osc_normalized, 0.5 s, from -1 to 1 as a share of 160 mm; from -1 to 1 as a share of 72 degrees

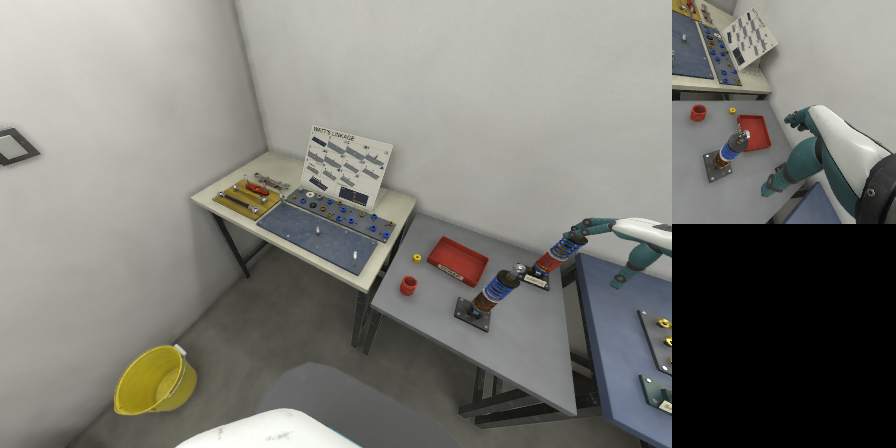R 552 -344 416, 14 10 -99, 80 57 17, 96, tips 15 -12 123, 21 106 124, 4 106 125, -13 107 122, -28 104 102. Base. Head 24 45. Camera 69 33 804, 64 29 -71, 41 -91 0

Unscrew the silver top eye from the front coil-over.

[-0.001, 0.003, 0.001, 0.000, 0.000, 0.000, -1.00, 0.000, 0.000, 0.000, 0.000, 0.000, 0.000, 0.000, 0.000, 0.000, 0.000, 0.000, 0.000, 0.000, 0.000, 0.000, -0.007, 0.237, 0.048, 0.000, 0.000]
